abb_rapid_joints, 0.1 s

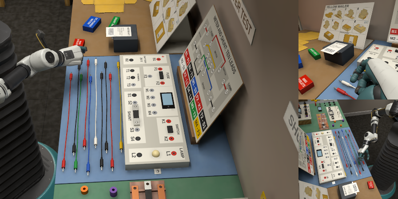R joints -47 31 131 -12 -23 85, 306 -256 98, 46 51 -73, 85 -50 18, 35, tips 16 10 119, 16 76 108, 6 43 75, -10 40 66, -21 39 60. Torso joints 462. Base. Camera -528 -1319 1131, 57 44 -69, 64 -77 3
MoveAbsJ [-47.0,31.3,131.0,-11.6,-22.7,85.3], vmax, fine, tool0;
g_MoveTo 34.7;
Set_thumb [15.8,9.8,118.6];
Set_index [16.1,75.5,108.1];
Set_middle [6.5,43.5,74.6];
Set_ring [-10.2,39.7,66.0];
Set_little [-21.5,39.1,60.1];
Set_torso [462.3];
Set_base [0.0,0.0,0.0];

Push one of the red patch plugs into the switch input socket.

MoveAbsJ [-47.5,28.6,131.0,-12.0,-24.8,84.3], vmax, fine, tool0;
g_MoveTo 21.3;
Set_thumb [16.8,19.8,106.6];
Set_index [18.1,63.6,108.1];
Set_middle [6.5,43.4,74.5];
Set_ring [-10.3,39.8,66.9];
Set_little [-21.2,39.2,60.0];
